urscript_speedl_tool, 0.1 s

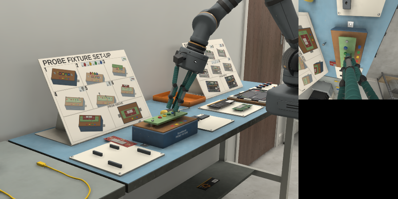R 86 322 1286, -34 94 -5, 93 34 11, 15. Base. Camera 429, 0 23 97, 100 -1 0

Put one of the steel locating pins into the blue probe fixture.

speedl(in_tool([-0.002, -0.001, 0.011, 0.00, 0.00, 0.00]), a=5)
rq_move(231)
set_base([0.000, 0.000, 0.00])
